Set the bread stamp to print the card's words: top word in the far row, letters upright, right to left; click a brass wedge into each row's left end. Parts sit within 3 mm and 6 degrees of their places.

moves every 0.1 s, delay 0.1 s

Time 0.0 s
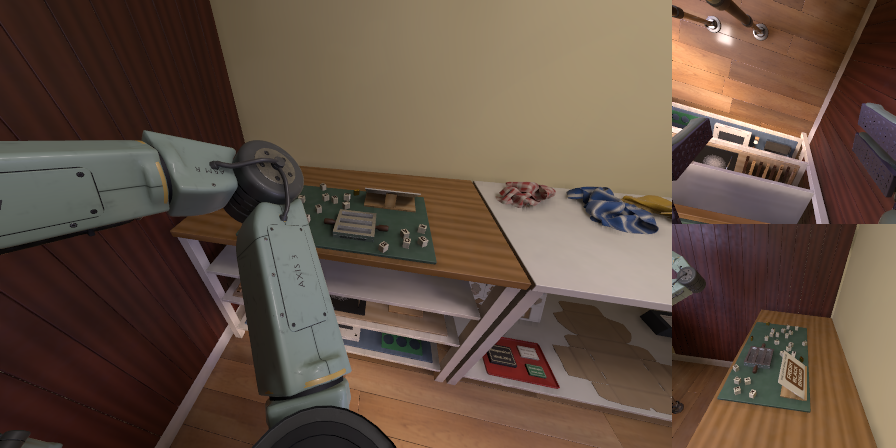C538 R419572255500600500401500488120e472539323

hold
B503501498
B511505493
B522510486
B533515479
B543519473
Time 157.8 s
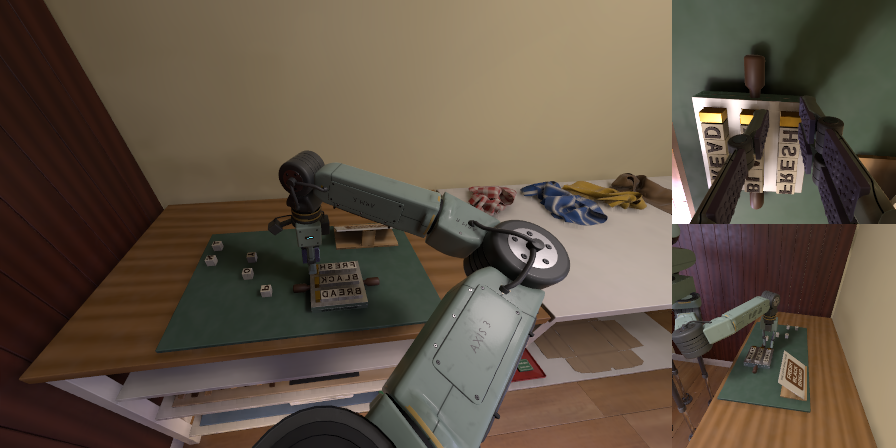C538 R483609350500600499483501599028e561562307

R500511500
R500510500
R500506500
hold
hold
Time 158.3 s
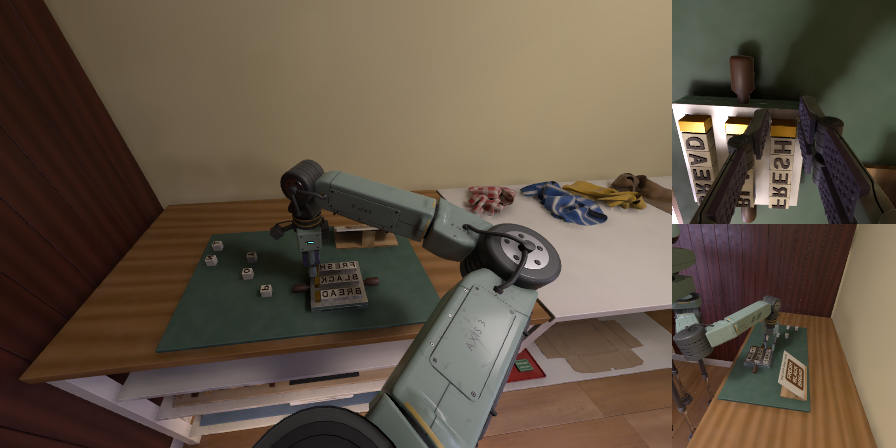C538 R483613350500600500483500599028e562563307

R500500500500500500493
hold
hold
hold
hold
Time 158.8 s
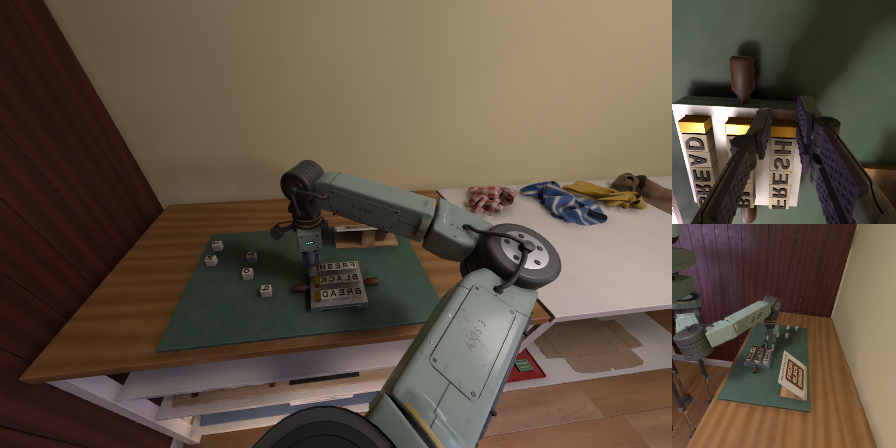C538 R483613350500600500483500599023e562563307

R500500500500500500496
hold
R500499500
R500498500
hold
hold
R500499500500500500510
R500500500500500500504
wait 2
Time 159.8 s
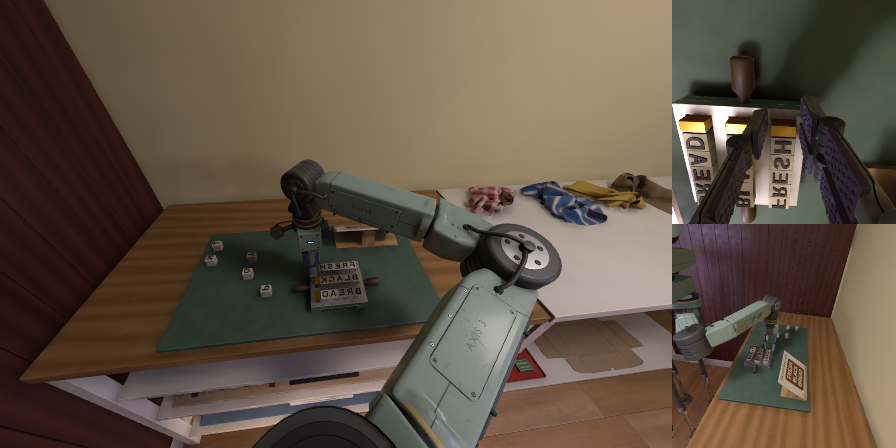C538 R483613350500600500483500599028e562563307

hold
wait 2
R500491500
R500483500
R500478500
R500480500
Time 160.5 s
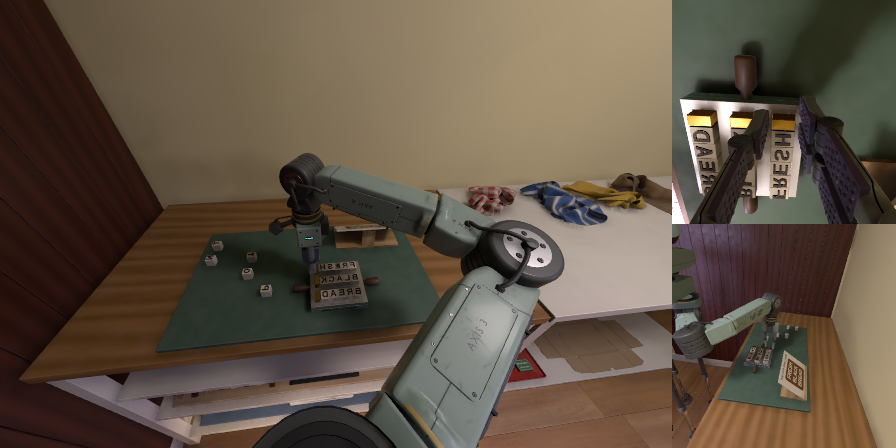C538 R483608350500600500483500599028e561561307

R500487500
hold
hold
hold
hold
R508488496500500500540
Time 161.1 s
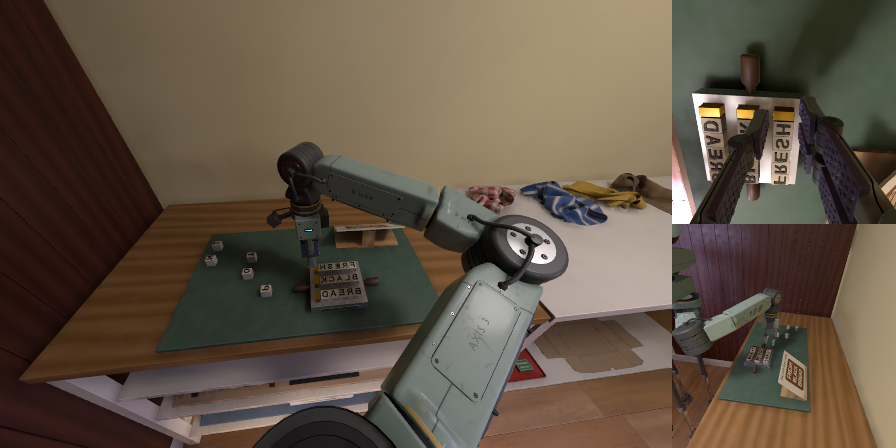C538 R483604350500600500483500599028e561559307

R516477492500500500540
R520471489500500500540e511484480
R519472489500500500538e509475476
R518472490e508476476
R518472490
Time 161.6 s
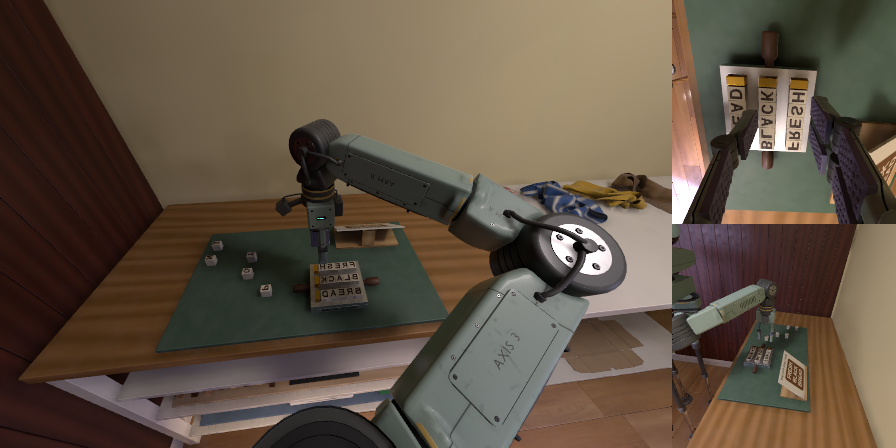C538 R492590345500600500483500599057e566550297

R519472490
R518473490
R511483494
R504494498
hold
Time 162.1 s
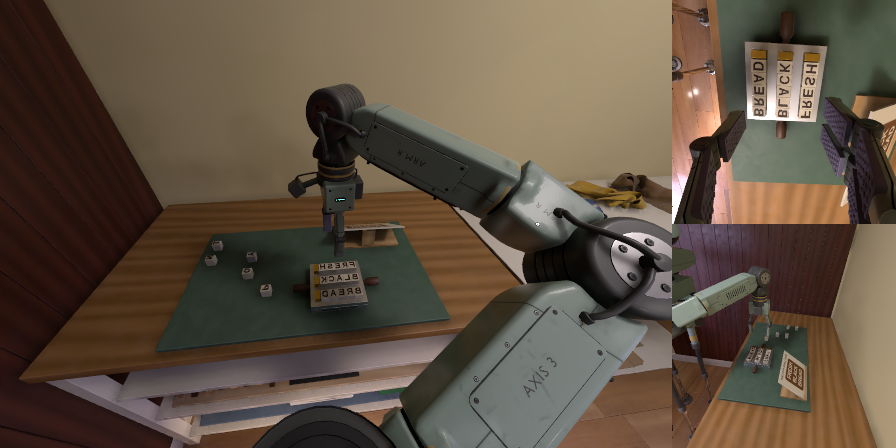C538 R499580341500600500483500599070e569547290

hold
hold
R500500500
hold
hold
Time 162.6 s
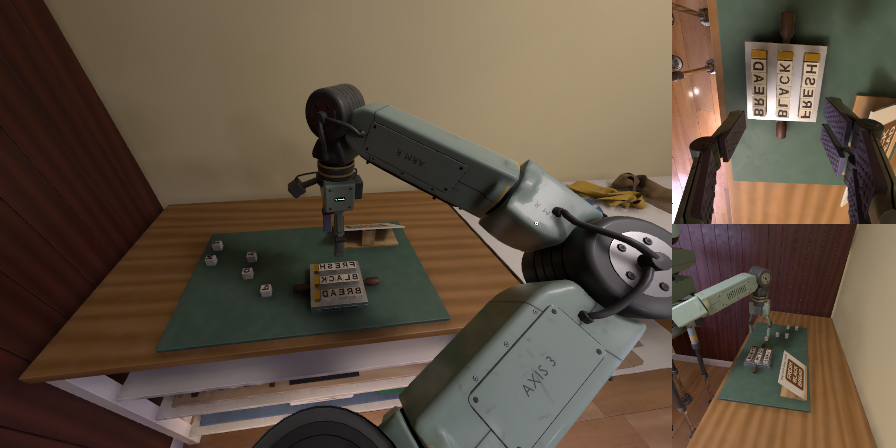C538 R499580341500600500483500599070e568547291

hold
hold
hold
